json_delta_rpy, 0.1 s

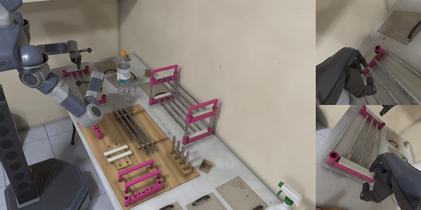R 405 47 837, 1 0 -100, 20 98 0, 17, tips 17 24 108, 17 69 108, 6 43 74, -10 41 66, -21 39 60. L 425 398 859, 1 0 -100, -35 -94 0, 15, tips 17 -25 107, 17 -68 108, 6 -43 74, -10 -40 66, -22 -39 60. Base. Camera -14 -1332 1868, 43 67 -61, 86 -50 6

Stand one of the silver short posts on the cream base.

{"right": {"position": {"x": 4.1, "y": -22.5, "z": 4.7}, "rotation": {"roll": -0.1, "pitch": -0.1, "yaw": -2.8}, "grip": 0.17}, "left": {"position": {"x": 1.3, "y": -23.5, "z": 3.4}, "rotation": {"roll": 0.1, "pitch": -0.1, "yaw": -3.8}, "grip": 0.17}}
